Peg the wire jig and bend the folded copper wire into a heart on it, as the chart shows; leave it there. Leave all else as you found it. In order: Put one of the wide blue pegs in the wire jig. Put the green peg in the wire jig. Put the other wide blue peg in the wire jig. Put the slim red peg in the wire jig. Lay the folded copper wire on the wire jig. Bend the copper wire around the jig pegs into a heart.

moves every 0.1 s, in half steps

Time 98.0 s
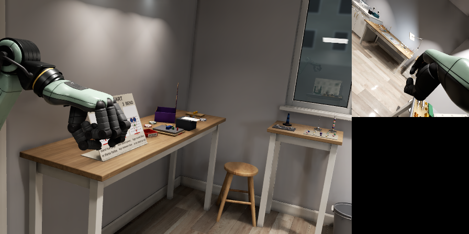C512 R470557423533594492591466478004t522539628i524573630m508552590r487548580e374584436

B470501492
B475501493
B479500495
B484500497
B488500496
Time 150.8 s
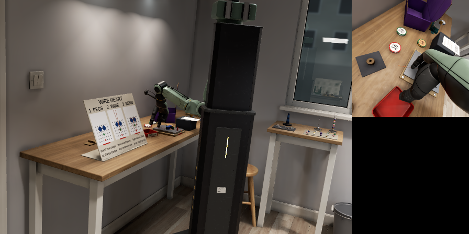C512 R478631810476595480541528587060t519502649i519610650m508552590r487548580e553589749

R521504444i500499500
R530504449i500499500
R537504459
R541504466
R538504475
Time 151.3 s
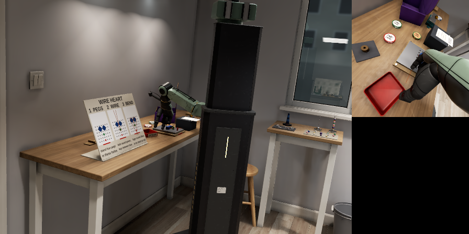C512 R486632799476595480541528587059t519502649i520608650m508552590r487548580e563590742

R527504486i499501500
R500504500
R477504510i499502500
R477504510
hold
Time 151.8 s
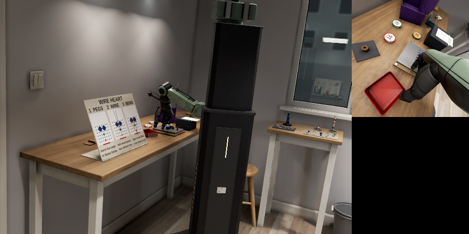C512 R485632799476595480541529586059t519502649i518609650m508552590r487548580e563590743

Ri501502500
hold
R500502500i501502500
R500488500
R502472504i501502500
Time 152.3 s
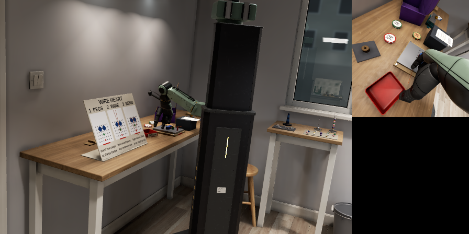C512 R485630799476595479541529586060t519502649i520611650m508552590r487548580e562590743

R513468511i500499500
R526474520
R547484536
R564496549
R567500550
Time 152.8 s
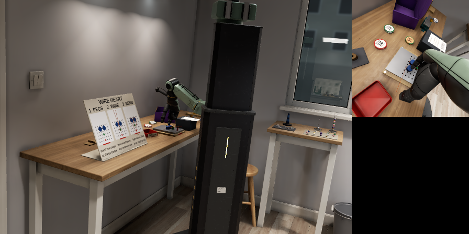C512 R497625808476595478541530586060t519502649i520610650m508552590r487548580e565591742

R558502543
R539510529
R519520514
R506518505
R502514500
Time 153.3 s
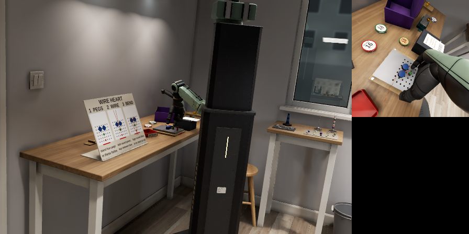C512 R504628814476595479541530586060t519502649i520610650m508552590r487548580e567591740

R500512500
R500510500
R500512500
R500512500
R500508500
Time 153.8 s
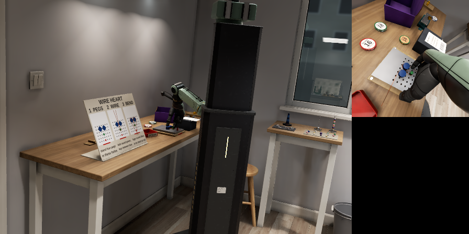C512 R504631814476595479541529586060t519502649i519609650m508552590r487548580e568591740

R500506500
hold
R500504498
R500496498i500501500
R500486498
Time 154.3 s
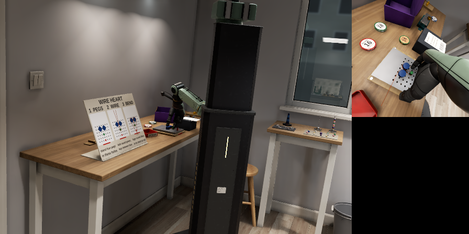C512 R504631814476595479541529586060t519502649i519609650m508552590r487548580e568591739

R500470500
R500462500
R500474500
hold
hold
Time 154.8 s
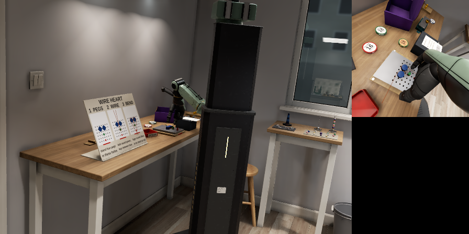C512 R504625814476595479541529586060t519502649i519610650m508552590r487548580e567591741

hold
R481500488
R462500473
R440500459
R427502450
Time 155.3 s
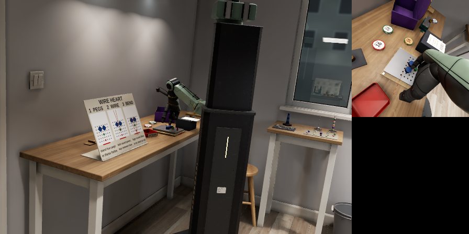C512 R496625809476595479541529586060t519502649i519610650m508552590r487548580e565591742

R428510452
R440518459
R466526477
R489530493
R500522500
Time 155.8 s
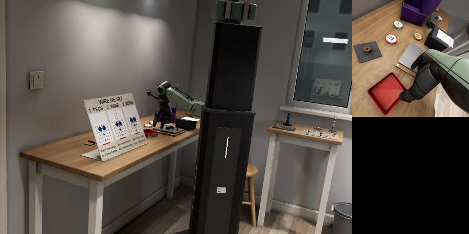C512 R483631800477595479541529586060t519502649i519610650m508552590r487548580e561590744

R506512499
R529506487
R554506473
R564504470
R558504479
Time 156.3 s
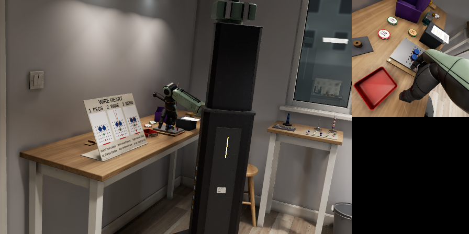C512 R492632796476595480541529587059t519502649i520609650m508552590r487548580e570591739

R546504498
R531504511i498502500
R506504501
R487504485
R487504485i499503499
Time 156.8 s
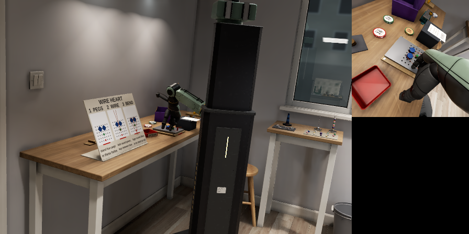C512 R497631795476595480541528587061t519502649i518612650m508552590r487548580e574590736

R493506493
Ri501498500
hold
Ri502496501
R500502500i502495501
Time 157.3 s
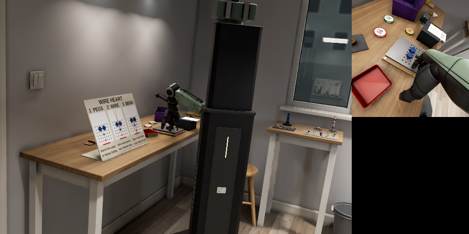C512 R497631794476595480541528587061t519502649i519613649m508552590r487548580e574590736

R500488500
R498472504i501495500
R496468518i500499500
R495476531i499501500
R494496529
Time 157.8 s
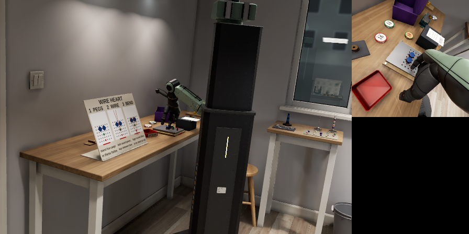C512 R496626799476595479541530586059t519502649i519609650m508552590r487548580e570591738

R496516518i500501500
R499520508
R500514502
R500510500
R500510500
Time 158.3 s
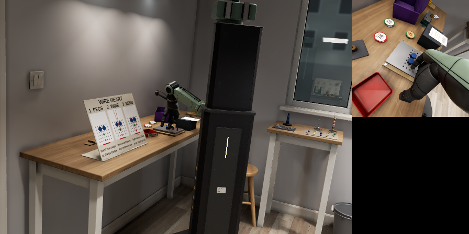C512 R495630800476595479541530586059t519502649i520609650m508552590r487548580e569591739

R500512500
R500510500
R500508500
hold
R500504498i500501500
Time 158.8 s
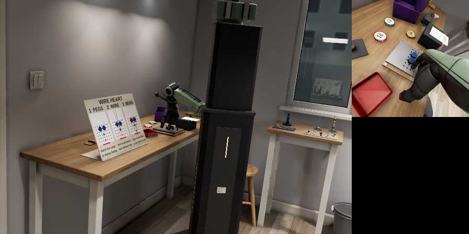C512 R495631801476595479541529586059t519502649i520609650m508552590r487548580e570591739

hold
R500496500
R500486500i500502500
R500470500i500501500
R500462500
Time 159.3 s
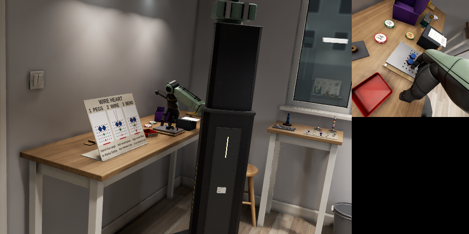C512 R495628800476595479541529586060t519502649i520610650m508552590r487548580e569591739

R500474500i500499500
hold
hold
hold
R509500511506502495500
R518502523513504489500
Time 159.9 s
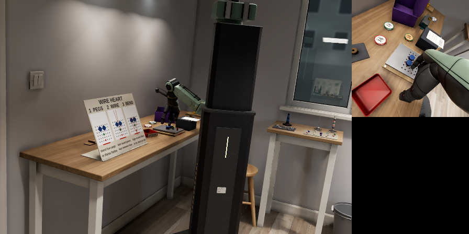C512 R495625801477595480541529586060t519502649i520609650m508552590r487548580e568591740

R525502530519504486500
R529502536521504484500
R531504537521506482500
R529504536521506484500
R523504528519506486500
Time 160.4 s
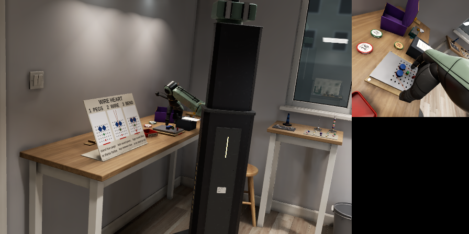C512 R504626812491600499548505587060t519502649i520609650m508552590r487548580e569591739

R516504521513504489500
R507500511507502493500
R502500504
hold
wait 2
Rt500499500i500503500
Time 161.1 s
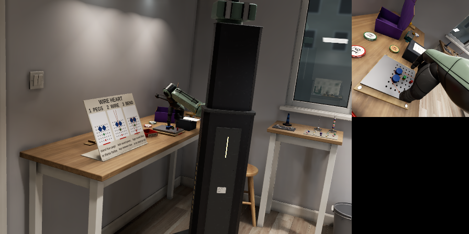C512 R507626815497600506550497586060t519502649i520609650m508552590r487548580e568591739

Rt500494500i500508500
Rt500489500i500512499
Rt500487499i500512498
Rt500490499
hold
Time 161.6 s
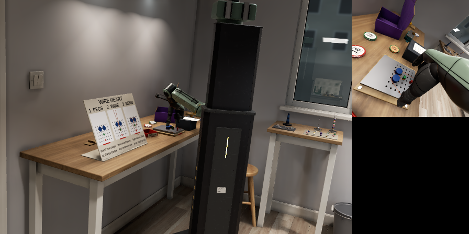C512 R507626815497600506550497586081t519488648i519624648m508552590r487548580e568591739

hold
hold
hold
R500506500t500504502i500492502
R500514500t500507502i500488502
R502516500t500510501i500486501
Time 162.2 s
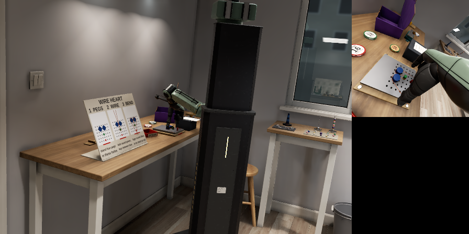C512 R507628815497600506550497586073t519492649i520615650m508552590r487548580e569591739

R502514500t500510500i500488500
R500514500t500510500i500490500
R500512500t500510500i500490500
R500508500t500510500i500494500
Rt500511500i500495500
